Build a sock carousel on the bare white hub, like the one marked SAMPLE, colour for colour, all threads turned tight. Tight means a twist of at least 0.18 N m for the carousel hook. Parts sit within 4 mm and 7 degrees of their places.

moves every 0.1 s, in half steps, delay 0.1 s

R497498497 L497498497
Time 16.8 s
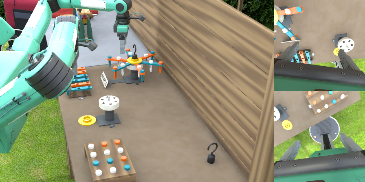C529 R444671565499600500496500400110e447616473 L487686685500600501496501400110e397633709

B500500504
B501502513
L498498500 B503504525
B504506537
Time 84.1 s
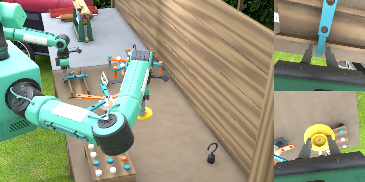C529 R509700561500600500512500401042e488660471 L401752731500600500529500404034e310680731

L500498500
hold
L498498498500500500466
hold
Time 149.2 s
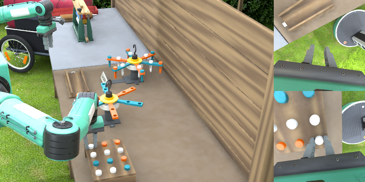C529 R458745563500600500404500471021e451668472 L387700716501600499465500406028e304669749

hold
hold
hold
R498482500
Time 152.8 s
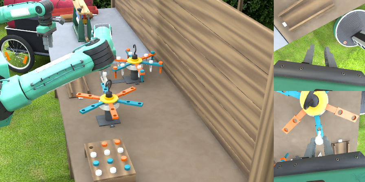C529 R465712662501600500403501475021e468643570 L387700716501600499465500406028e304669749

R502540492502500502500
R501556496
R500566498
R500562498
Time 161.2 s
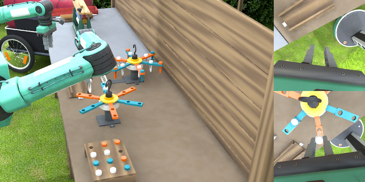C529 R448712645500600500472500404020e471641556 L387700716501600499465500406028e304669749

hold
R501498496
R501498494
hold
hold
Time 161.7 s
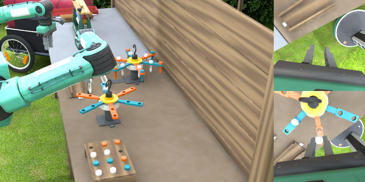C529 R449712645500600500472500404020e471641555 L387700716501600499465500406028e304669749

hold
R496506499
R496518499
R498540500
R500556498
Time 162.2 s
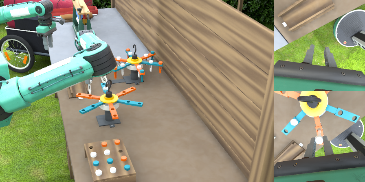C529 R448714645500600500472500404020e471642556 L387700716501600499465500406028e304669749

R498566498e507528514
R498562498
R498544498
R500524498
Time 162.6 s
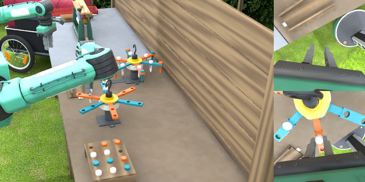C529 R448727645500600500472500404020e473648558 L387700716501600499465500406028e304670749

R500510498
R499502496500498500511
hold
R498498498
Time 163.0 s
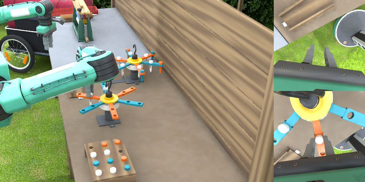C529 R448731645500600500473500404032e473650559 L387700716501600499465500406028e304670749

hold
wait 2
R499482496
R500466492500502500506
R506458473500508500500
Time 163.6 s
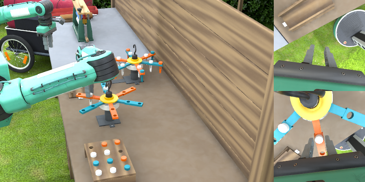C529 R448730645500600500473500404031e473649558 L387700716501600499465500406028e304670749

R514462448502516500500
R524476413502526500500
R532492388500534500500e501490389
R534498377500538500500e495496378
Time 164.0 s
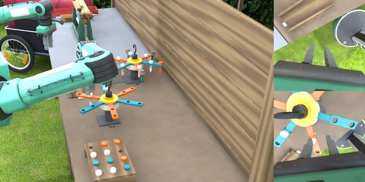C529 R451723635500600501462501408037e474646546 L387700716501600499465500406028e304670749

R535500375500540500500e488504372
R535500375498540500500e480512370
R535500375498538500500e472520373
R535500375500538500500e462526370
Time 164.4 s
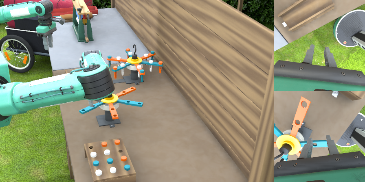C529 R459723608500600501437501423037e471646517 L387700716501600499465500406028e304669749

R535498373500540500500e451528372
R535498373498540500500
R537500375498538500500
R536510377500538500500
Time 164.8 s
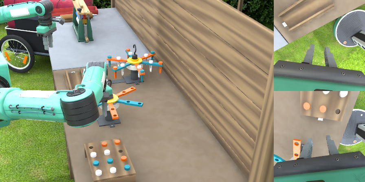C529 R467723581500600501417501444037e461653488 L387700716501600499465500406028e304669749

R533524382500538500500
R527548408498530500500
R520568437498520500500
R511578468498510500500
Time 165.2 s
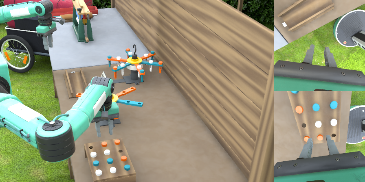C529 R474728557500600501405501468037e447666468 L387700716501600500465500406028e304670749

R503574488
R500552498
R498528500
R498510500
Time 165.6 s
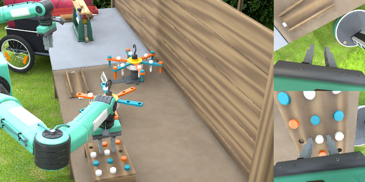C529 R475744553500600500404500472037e445671466 L388700716500600499465500406028e304669749

hold
hold
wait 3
R498498502
hold
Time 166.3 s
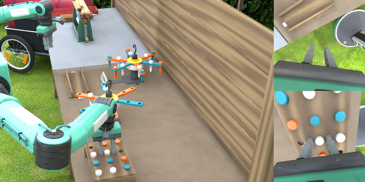C529 R475745553500600500404500472037e446671466 L387700716501600499465500406028e304669749

R498498502
hold
hold
R498498500500500500462
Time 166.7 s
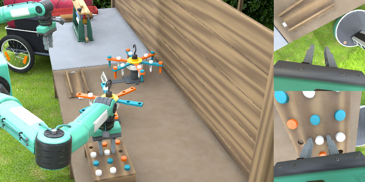C529 R475745553500600500404501472037e446671467 L387700716501600499465500406028e304669749

hold
hold
hold
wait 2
R498482500
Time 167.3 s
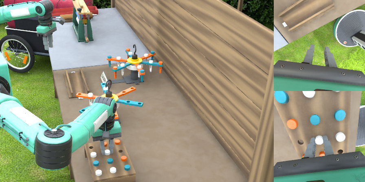C529 R475745553500600500404500472021e446671467 L387700716501600499465500406028e304669749

R498460498
R498428498
R496402499
R499388506500502500500
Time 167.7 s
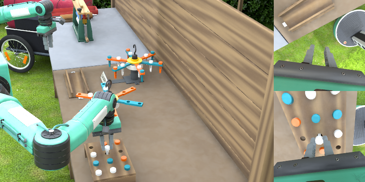C529 R475737553501600501404501472021e445670466 L387700716500600499465500406028e304669749

R504394519500506502500
R516418555500518502500e545442553
R529448591500528500500
R533474614500536500500
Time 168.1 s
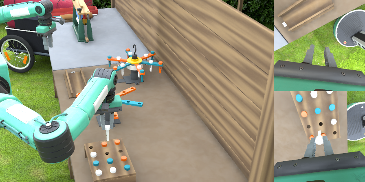C529 R477715559500600501402500478021e449663470 L387700716501600500465500406028e304670749

R535492627500538500500
R532498630500540500500
R529498632502540498500e555460627
R526498631502540498500e544464629
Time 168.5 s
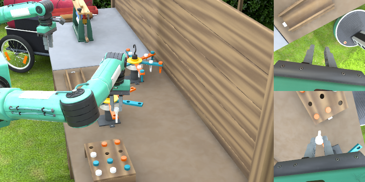C529 R485712586499600499400499506021e464651495 L388700716500600500465500406028e304670749

R523498632502540498500
R521500634502542498500
R517500633502542500500
R509500633502540500500
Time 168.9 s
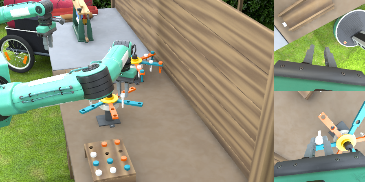C529 R490712615500600499407500536021e472645524 L387700716501600500465500406028e304669749

R503500632502540498500e500494637
R494500626502538498500
R486498614502536498500
R486498579502526498500
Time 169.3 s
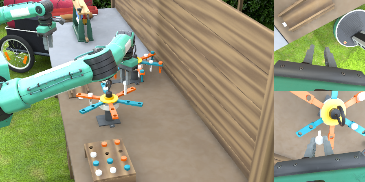C529 R491712644499600499422500562021e472644553 L387700716501600499465500406028e304670749

R489498541500514500500
R495498511
R498500500502502500500
hold
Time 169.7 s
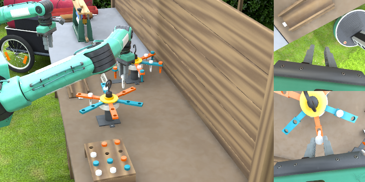C529 R488712656500600499430500572021e470644565 L387700716501600499465500406028e304670749

hold
hold
hold
R501498494
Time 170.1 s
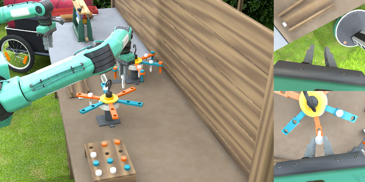C529 R488712656500600500431500572021e470644564 L387700716501600499465500406028e304670749

hold
hold
hold
R499506496500498498500
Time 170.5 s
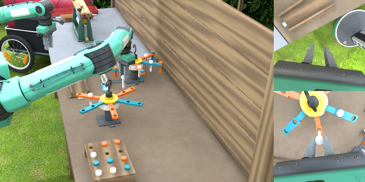C529 R488712655500600500431500572021e470644564 L387700716501600499465500406028e304670749

R499518496
R500538498498500498500
R500556498
R498566498
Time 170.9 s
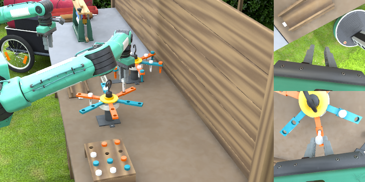C529 R488718655501600499430501571021e471646564 L387700716501600499465500406028e304670749

R499562496
R500544498
R500524498
R498510498
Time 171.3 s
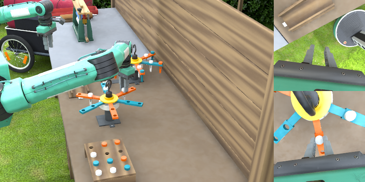C529 R489730655501600499430501571021e472652566 L387700716501600499465500406028e304670749

R498502498502500500511
hold
R499498496500500500500
hold
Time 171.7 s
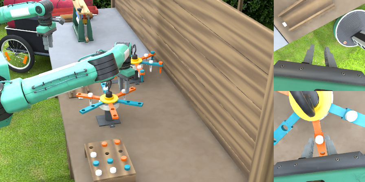C529 R488731655501600500430501571032e473653565 L387700716501600499465500406028e304670749

hold
hold
R498480498
R501464494500498500506
R507456479500494500500e497476485
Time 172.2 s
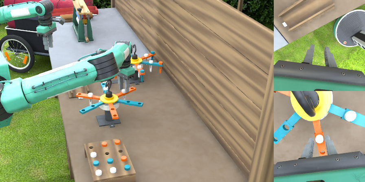C529 R488729655501600499430501571032e473653565 L387700716501600499465500406028e304670749

R512462458500490500500
R514476421500480500500
R511492390500470500500
R501498371500464500500
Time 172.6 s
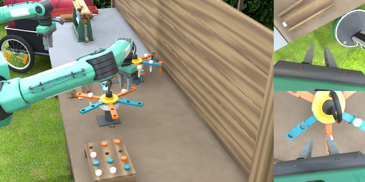C529 R491723643501600499422501563038e473648556 L387700716501600499465500406028e304669749

R485500367500462500500
R472498369500462500500e491500377
R464498371498464502500
R457500371498464502500
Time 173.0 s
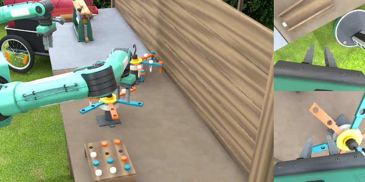C529 R488722615501600500408501539038e474648528 L387700716501600499465500406028e304669749

R453500372498464500500
R451500374500462500500
R448500375498462502500e450526378
R448500375498464502500e440532384
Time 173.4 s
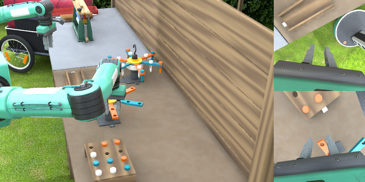C529 R478723588501600501401501512038e466652500 L387700716501600499465500406028e304669749

R446502377498464502500e431546382
R446506377498464502500e420558383
R449514382498464500500
R461538403498472500500
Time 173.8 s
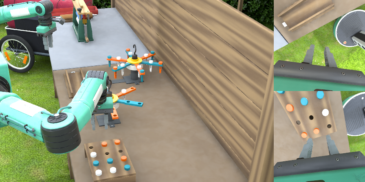C529 R467723562500600501401501484038e451662473 L387700716501600499465500406028e304669749

R473566430498480502500
R486582464
R496584489498496502500
R498560498
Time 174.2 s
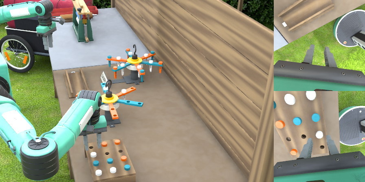C529 R462738549500600500404500472038e438674460 L387700716501600500465500406028e304669749

R498534498
R498512500
hold
R498498500
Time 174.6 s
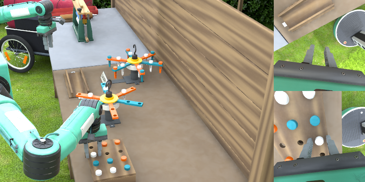C529 R462745549500600500404499471038e439675460 L387700716501600500465500406028e304669749

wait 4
R500498502
hold
hold
hold
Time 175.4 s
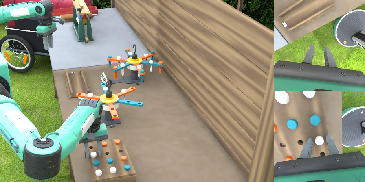C529 R462745549500600500404500471038e439674461 L387700716501600499465500406028e304669749

R498498500500500498462
hold
hold
hold
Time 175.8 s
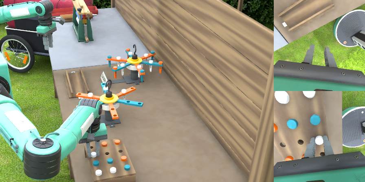C529 R462745550500600500404500471021e439675461 L387700716501600499465500406028e304669749

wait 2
R497484497
R497462497
R496430499
R498404502
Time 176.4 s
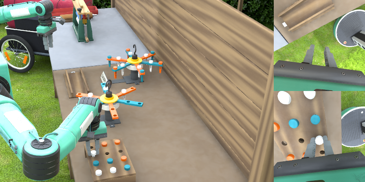C529 R462741549500600500404500471021e438675460 L387700716500600499465500406028e304669749

R497390505500504502500
R496394518500508502500
R492418552500522500500e548446542
R490444588500538500500e572420572
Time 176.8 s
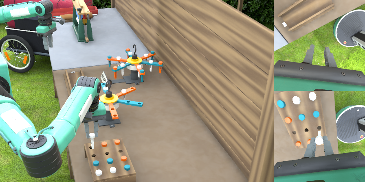C529 R461719551500600500403500474021e439671461 L387700716501600500465500406028e304669749

R488470616502550500500e584416599
R485490630502554500500e584420618
R484500634502556500500e577426630
R484500634504558501500e565436638
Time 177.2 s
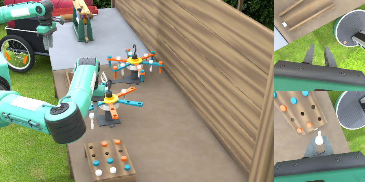C529 R459712574500600500400500508021e456654481 L388700716500600500465500406028e304670749

R484498632504558501500e554450642
R485498630502558500500e541454643
R486500626502554500500e530464638
R486500614504550501500e517472623
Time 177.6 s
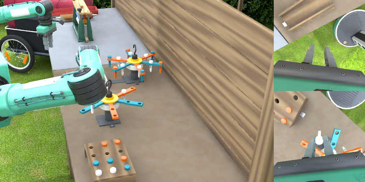C529 R456712603500600499413500549021e468641512 L387700716500600500465500406028e304669749

R490500580504536501500
R495498542502520500500
R499498514
hold
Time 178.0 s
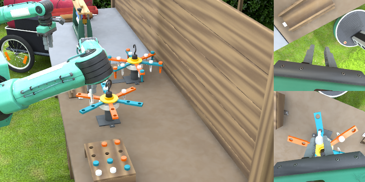C529 R454712621500600500430500571021e470636531 L387700716501600499465500406028e304669749

hold
hold
hold
hold
hold
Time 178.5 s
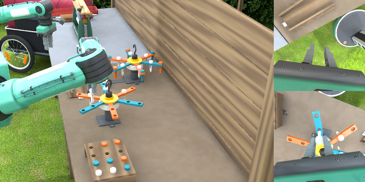C529 R454712622500600500430500571021e470636532 L387700716501600499465500406028e304669749

R501498496
hold
R499500496
hold
hold
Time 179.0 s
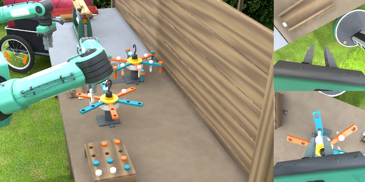C529 R454712621500600500430500571021e470637531 L387700716501600499465500406028e304669749

R498506498
R498518500
R498538500
R500556500
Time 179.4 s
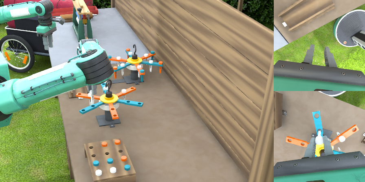C529 R454715622500600500430500571021e470637532 L387700716501600499465500406028e304669749

R500566498498500498500
R500564498
R498544498
R498524498502500500500
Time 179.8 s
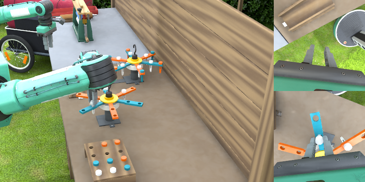C529 R454729622501600499430501571021e473643535 L387700716501600499465500406028e304669749

R498510498
R499502496500500500511e499498504
hold
hold
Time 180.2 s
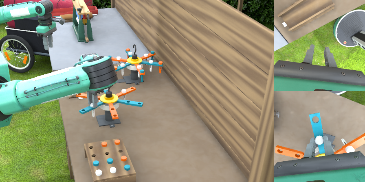C529 R454731622500600500430501571031e473645536 L387700716501600499465500406028e304669749

hold
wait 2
R498482498
R500466492500498500506
R507460471500490500500
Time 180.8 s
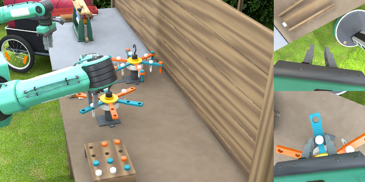C529 R454730622500600499430501571032e473644536 L387700716501600499465500406028e304670749

R515462444500482500500
R524476411502472500500
R534492385500464500500e479520376
R537500373500460500500e468530370
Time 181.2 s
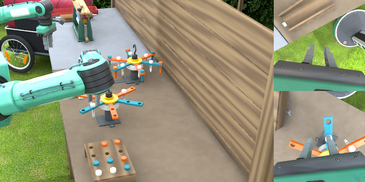C529 R457723611500600500421500561038e471644521 L387700716501600499465500406028e304669749

R537500373498460500500e460540368
R535500373498460500500e450546370
R535498373498458500500e440550376
R536498371498458500500e431556382
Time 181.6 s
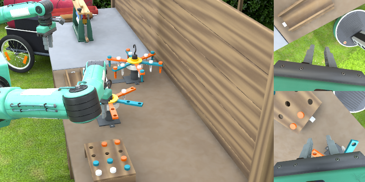C529 R466723584500600500406500535038e462652491 L387700716501600499465500406028e304670749

R538500371498460500500e425558395
R537500373498460500500
R537500373498458500500
R537502373498458500500
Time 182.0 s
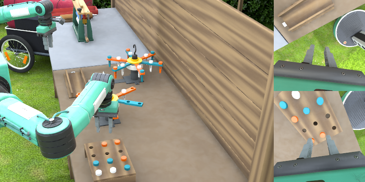C529 R474723556500600501400500505038e446665467 L387700716501600499465500406028e304670749

R536510379498462500500
R528538402498470500500
R522564431498478500500
R512580464498488500500
